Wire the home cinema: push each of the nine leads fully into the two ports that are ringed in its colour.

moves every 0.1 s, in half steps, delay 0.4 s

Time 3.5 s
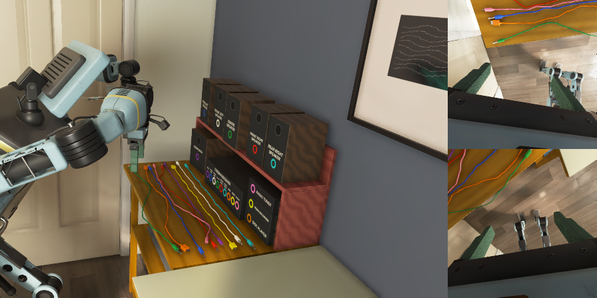C519 R442628556500600499503499400110e422587483 L409627679499600500503500400110e333585689

hold
L500502500
L497510501500496500500
L496522502500492500500e498522511
L494536501501488503500e501540520
L494550498501482503500e504552524
L497560493502480501500e505562525
L503566485503478499500e514574526
L509568472506478499500e527580525
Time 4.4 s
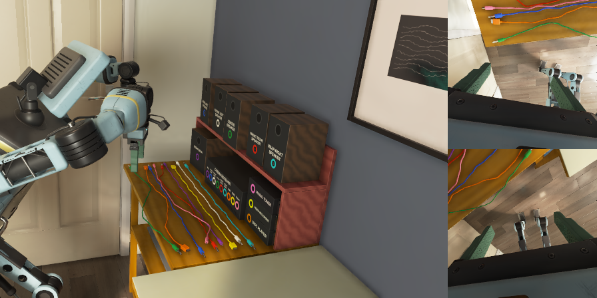C519 R442628556500600499503499400110e422587483 L408630680499600500506500400110e333588690

L517568459507480497500e541584522
L527562448507482493500e550578516
L532554437508484488500e557572511
L537542429508486484500e567570503
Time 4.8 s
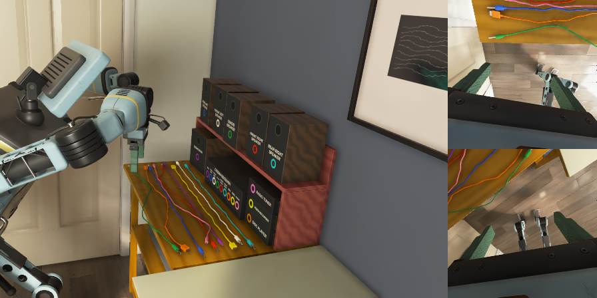C519 R442628556500600499503499400110e422587483 L408642678498600501521501402110e335601696

L540530424509488479500e576560497
L539520423508490477500e576544490
L535506425506492476500e575532484
L530500429506494476500e570524484
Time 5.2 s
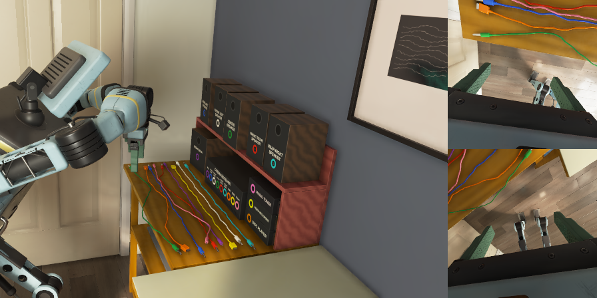C519 R442628556500600499503499400110e422587483 L413656667503600507534505406110e345618699

L523496439503496478500e556512484
L517494452500498481500e543508485
L511494464502498487500e532502492
L506496480501500491500
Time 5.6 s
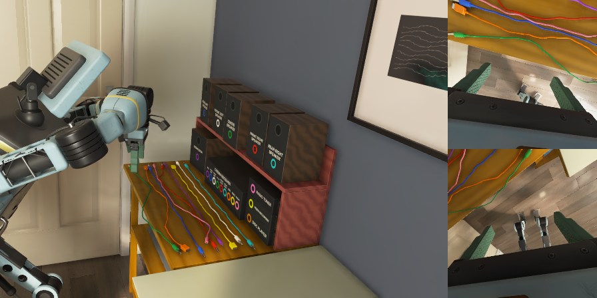C519 R442628556500600499503499400110e422587483 L421660650519597514542505410110e362629697

L503498492
hold
hold
R498510475499504497494
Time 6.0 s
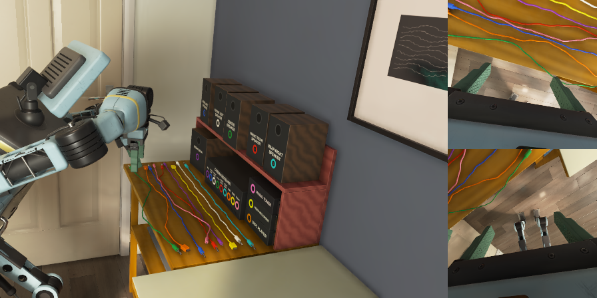C519 R442628556500600499503499400110e422586483 L426659638533593517545501411110e373631694

R493518448500508493485
R489526426501510491500
R486532415499512490490
R486534407500514488500e474514404
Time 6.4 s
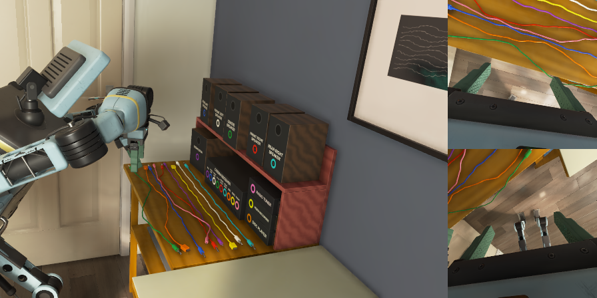C519 R442628556500600499503499400110e422587481 L426659638534593517545500411110e373631694

R489534404499514487490e465512403
R487534403499514487500e461514410
R485536402498514489490
R485536402498514489500
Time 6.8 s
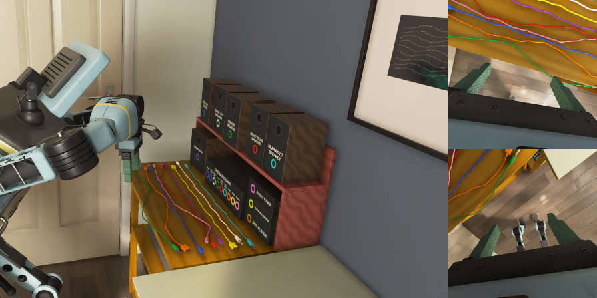C519 R440634539507600499494499400085e418590461 L426659638534593517545500411110e373631694

R487538403498514489490
R487536403498514489500e440532420
R487536403496516488489e433532423
R487534403496516488500e431538431
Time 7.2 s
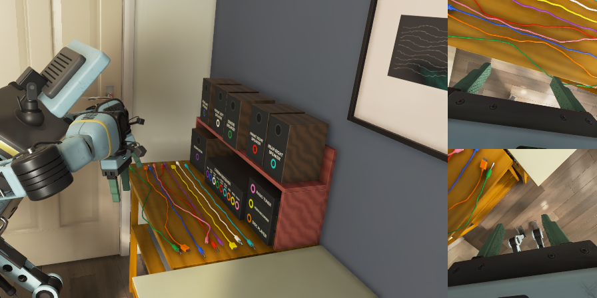C519 R437642518517599497484500401065e409595441 L426659638534593517545500411110e373631694

R487534403496514488492e424544434
R486534407495514490500
R486532415497512491494 L500500500
R491526430497510491500
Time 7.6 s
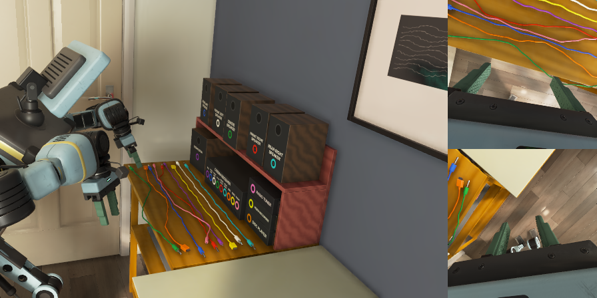C519 R434650496526596493472500404044e395603424 L426659638534593517545500410110e373631694

R493520445497510493500
R496512469
R499504490
R500500500
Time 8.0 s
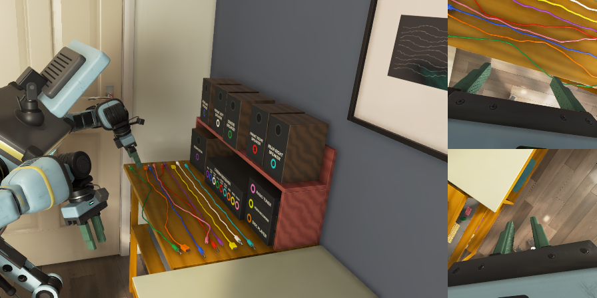C519 R431657476532594488463501407030e378613413 L426659638534593517545500410110e373631694

hold
R500498500498500499500 L500498500
R500488500e504506501 L500488500e505506496
R500470500e509510501 L500472500e508506491
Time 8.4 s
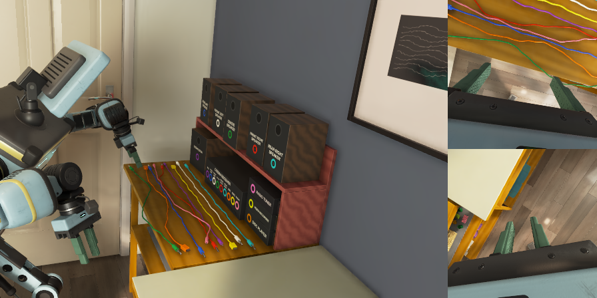C519 R431659471534593486460501408030e374615411 L426659638534593517545500411110e373631694

R501458498e508504503 L500458500e509496489
R501454498e509500504 L500454500e509490489
R500458500e510502507 L500460500e508490488
R500470500e510506507 L502472501e503488492
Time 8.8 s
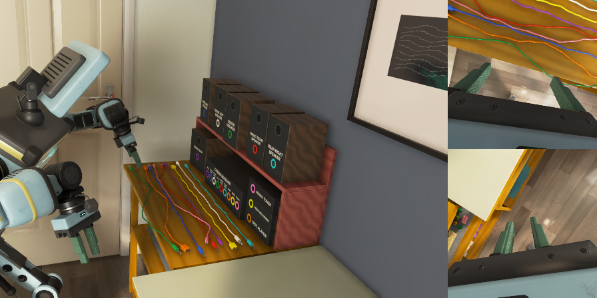C519 R430657471534593485460500408030e375616411 L426657638534593517545500410110e374632693

Re507520504
R500502500
R500502500
hold
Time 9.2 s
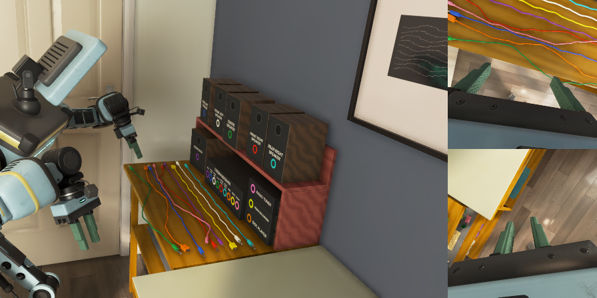C519 R430648471534593486460500408030e377616412 L426648638534593517545500410110e376630691

hold
B501500501
B508502507
B521505518
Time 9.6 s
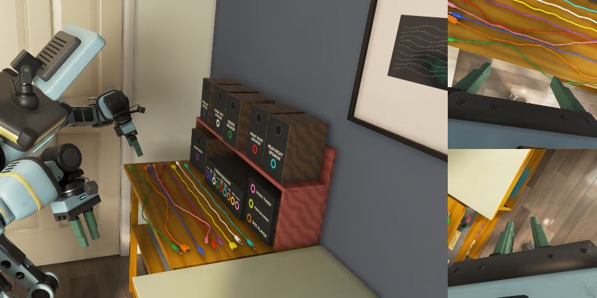C519 R431647471534593486460500408030e377618413 L426647638533593517545500411110e375629691

B536509531
R509502504499500502500 B548513540
R508502503 L506504502 B554515546
B553515546
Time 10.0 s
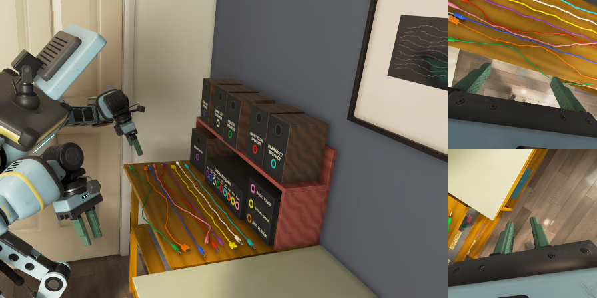C519 R435647474535593487463501407030e385618415 L426646641534592518547500412110e376629693

B549514543
B540511535
B527507524
B512503511
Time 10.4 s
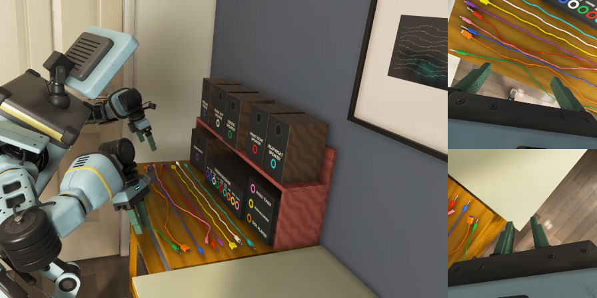C519 R464647494535593490473500404030e414618427 L436647658531593521557500418110e378629702

hold
B499500500
B501500501
B503501502
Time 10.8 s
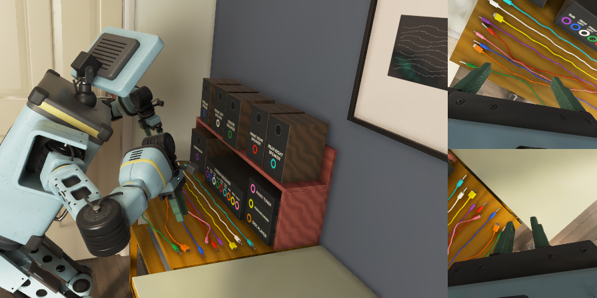C519 R485647512536593493483500402030e445619443 L441647673528593524564500423110e379629713

B505501503
B506501504
B506501505
B506502506
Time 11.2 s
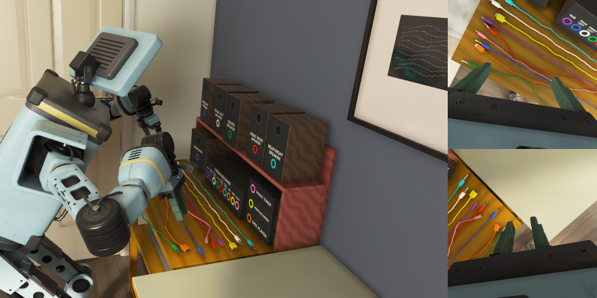C519 R485647512536593494483500401030e447618444 L441647673529593524564500423110e379629713

B507502506
B508502506
B508502507
B509502508
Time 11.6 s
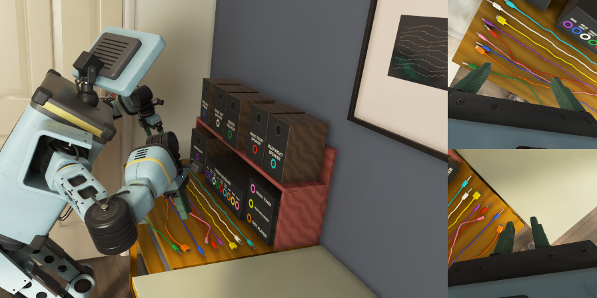C519 R488647515536593494484500401030e451618446 L441647676528593525565500424110e379629715

B509502508
B509502508
B510502508
B510503509
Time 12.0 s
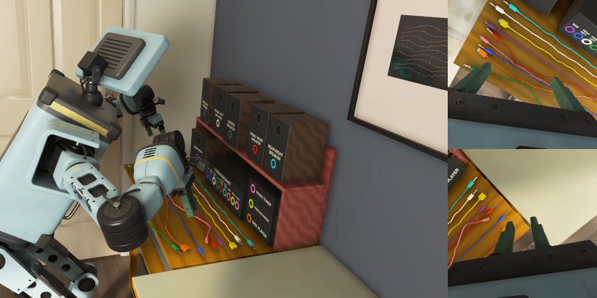C519 R492647520537593495487500401030e457618450 L442647679528593525567500426110e380629717

B510503509
B511502509
B511502509
B510503509
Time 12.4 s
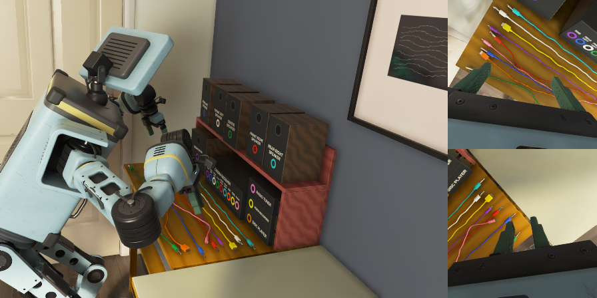C519 R497647525537593496489500401030e463618455 L443647683527593526569500428110e380629719

B510503509
B510502508
B510502508
B509502508
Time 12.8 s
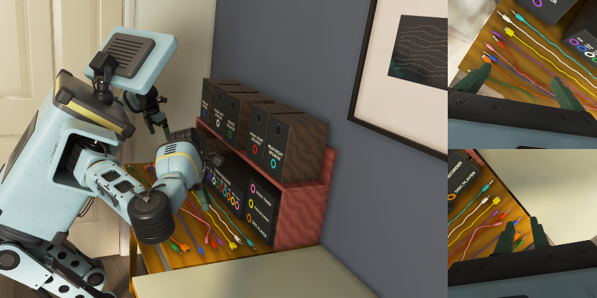C519 R502647531537593497492500400030e471618460 L444647688526593527571500429110e379629722

B509502508
B508502507
B507502506
B507502506
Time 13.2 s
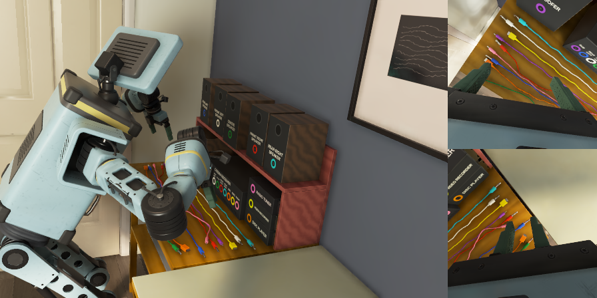C519 R506647536537593498494500400030e476618463 L445647691526593527572500431110e380629724

B507502506
B506501505
B504501504
B503501503
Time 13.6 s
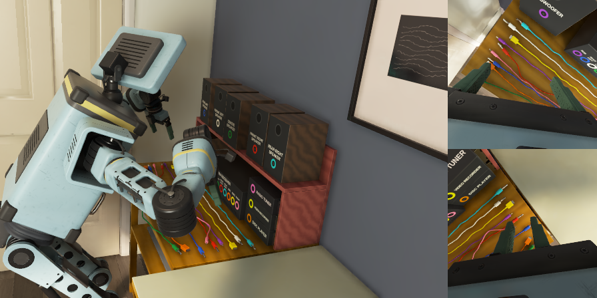C519 R510647541537593499496500400030e481618468 L445647695525593528574500433110e379629726

B503501503
B503500502
hold
hold
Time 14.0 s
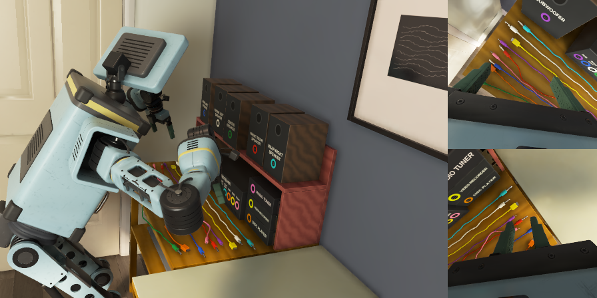C519 R513647544537593499498500400030e485618471 L446647697525593528575500434110e379629728

hold
hold
hold
hold
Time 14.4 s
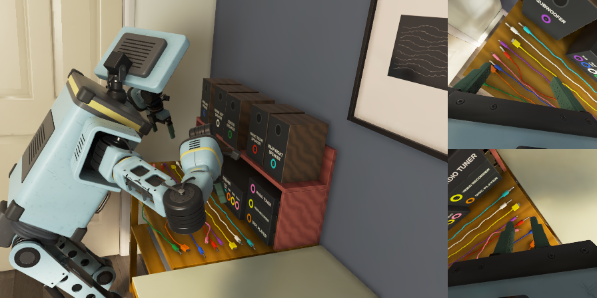C519 R514647545537593499498500400030e487618472 L446647698525593528575500434110e379629728

hold
hold
hold
hold
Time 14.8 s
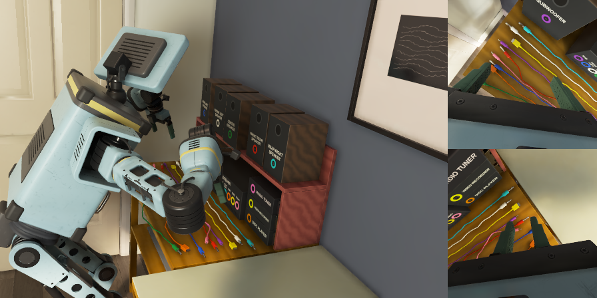C519 R513647545537593499498500400030e486618472 L446647698525593528575500434110e379629728

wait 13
E488503
E462511
E429520
E405527
E398528
E414524
E445516
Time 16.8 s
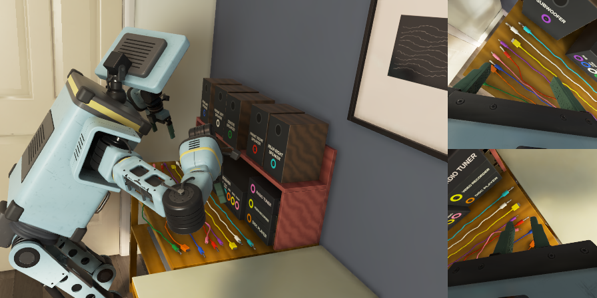C519 R513647545537593499498500400030e486618472 L446647698525593528575500434110e379629728

hold
hold
hold
hold
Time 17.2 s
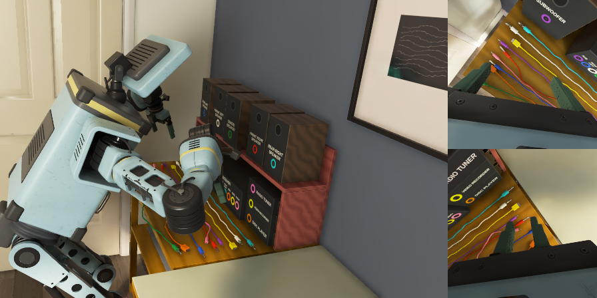C519 R513647545537593499498500400030e486618472 L446647698525593528575500434110e379629728

hold
hold
B499500500
B491502499
B479504497
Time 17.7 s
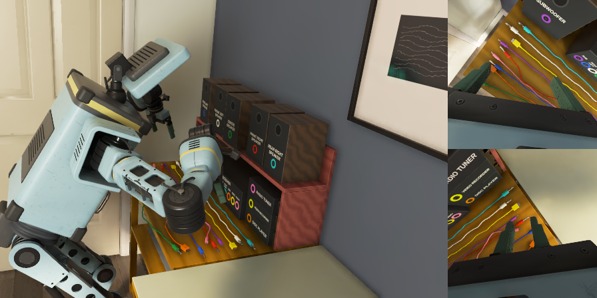C519 R513647545537593499498500400030e486618472 L446647698525593528575500434110e379629728

B471506496
B474505496
hold
hold
hold
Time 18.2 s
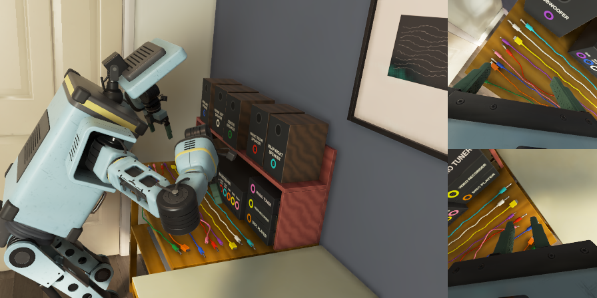C519 R506647543537593499497500400030e478618469 L439647696525593528575500434110e373629726

hold
hold
hold
hold
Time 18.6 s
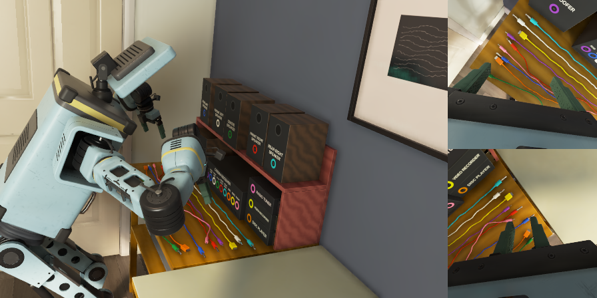C519 R503647542537593499497500400030e475618468 L437647695525593528574500433110e370629726

hold
hold
R500502500500502500500 L501502503500498500493
R508514508500516500500 L513510510498492499500e499496502
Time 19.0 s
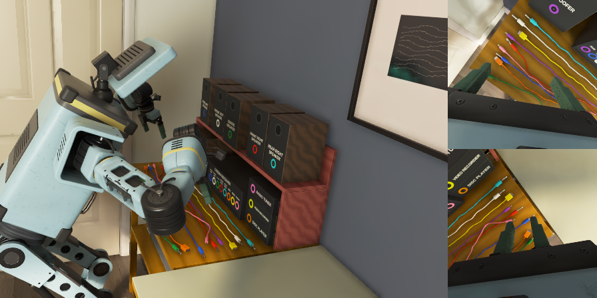C519 R503647542537593499497500400030e475618468 L437647695525593528574500433110e370629726

R513528516500528500497 L524522519498482499487e504492502
R515536522500536500500e532514538 L534530532497474497500e504490502
R515536520500538500500e529500534 L541534537498470495489e508490501
R515534520502538501500e527494533 L542536538498468495500e514490502
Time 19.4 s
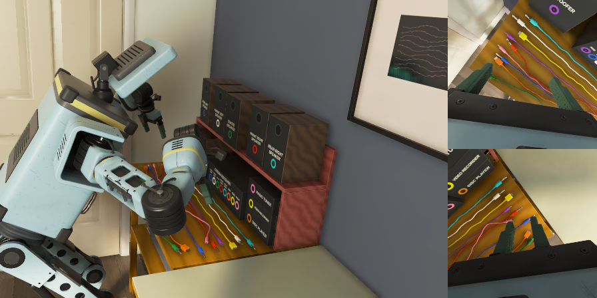C519 R503648542537593497492500400030e476619470 L438648696525593528576500435103e370628726

R515534520502536501500e527492533 L545536537496468494489e520498498
R515536520500536500500e526490535 L544536539496468494500e527514494
R513536521500538500496e526488535 L542538538498468495488e529520493
R513536521502538501500e524486536 L542540538498466495500e532520492
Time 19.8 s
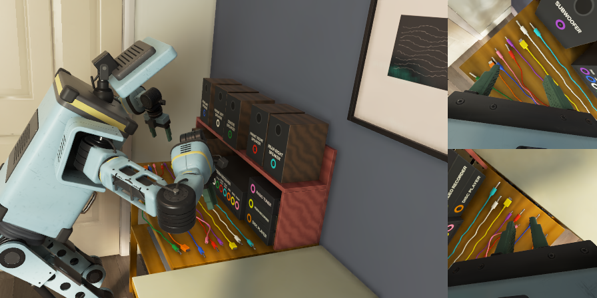C519 R506655546535593488468500405027e481621476 L445654702521593531587497451080e372627726

R513534521502536501500e522488536 L543536536498468495489
R515536522500536500500e522490536 L543536536500468496500
R515536522500538500500e521494542 L542538538501468494489
R514534519500538500500e517504536 L542538538501468494500
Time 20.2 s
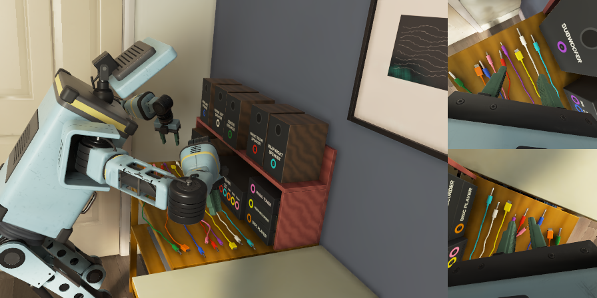C519 R509664551529593478440500420023e489618486 L455664712515593534597493477057e379630725

R513536521502536501497e514514532 L541538535500468496491
R513542521502536501500e514520539 L539542532500470496500
R514548519500534500500 L534548528500474496500
R508548512500522500500 L521546518500484496500
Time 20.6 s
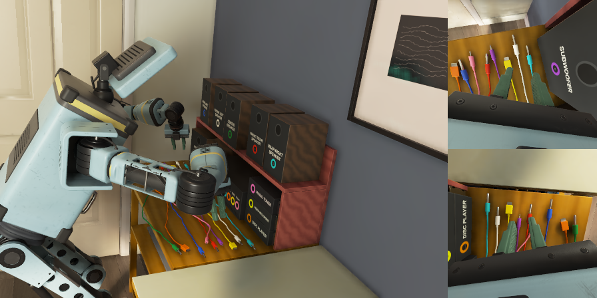C519 R512671555523593471422500438023e492617492 L463671719510592537599489499035e385633723

R502544505500510500500 L508536506
R499524502 L502520501
R502508501
R502500501
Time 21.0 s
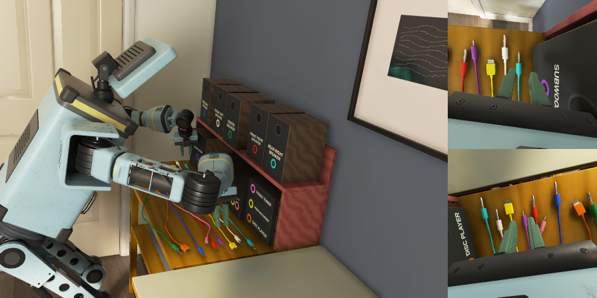C519 R515682559514593466408500461020e495622501 L472682726505592538597487520026e393639719

hold
R498502499500500500497 L500502500
R496518500 L498518499502508501500
R495536502 L498534499501516503500
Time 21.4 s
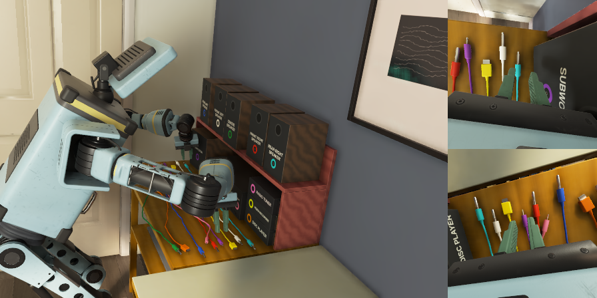C519 R515685559514593466407500462020e495624502 L472685726505592538597486520026e393640718

R495540502 L498540499501512503500
R500534500 L500534500
R500528500 L500526500
R500520500501500498483 L500518500500502500495
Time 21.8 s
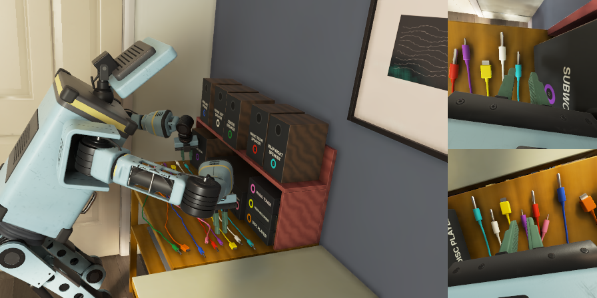C519 R514689560514593466407500462017e495626502 L471689726507592539598487514026e392641718

R500510500 L498510499499512506500
R502504501500500500500 L496504498498522514496
L496504498498526519500
L496504498501526518500
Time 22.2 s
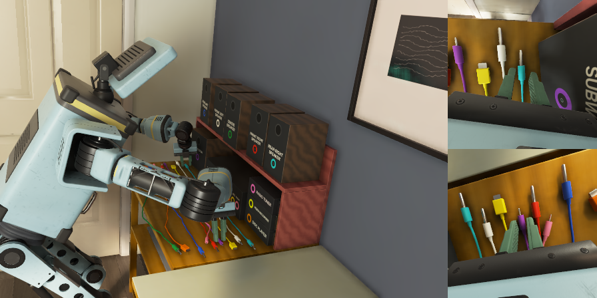C519 R514695560514593466407500462014e495628503 L471695726507592539598487512021e391643718

L496506498502516512497
L497508501e501494503
hold
hold
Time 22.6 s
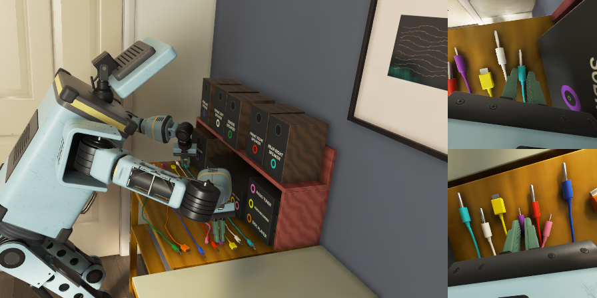C519 R514695560514593466407500462009e495629503 L471695725504593537600498496017e392643718

hold
L502502501500500500493
L502502501500500500493
L500502500500500500494
